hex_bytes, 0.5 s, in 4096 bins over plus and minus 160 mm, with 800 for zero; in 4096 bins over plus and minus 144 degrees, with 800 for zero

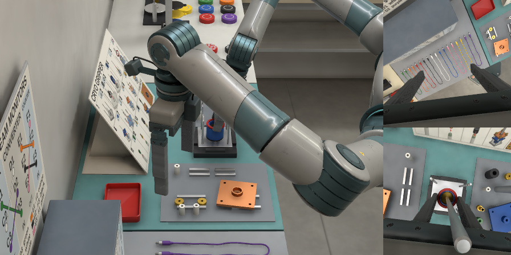R 89 1108 1597, -25 97 0, -1 0 100, 54. L -24 767 955, 0 100 0, 34 0 94, 128. Base. Camera 1979, 1 58 82, 100 -1 0

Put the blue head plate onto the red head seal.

80D8047CD8008008007D8800800800800800800000800800800
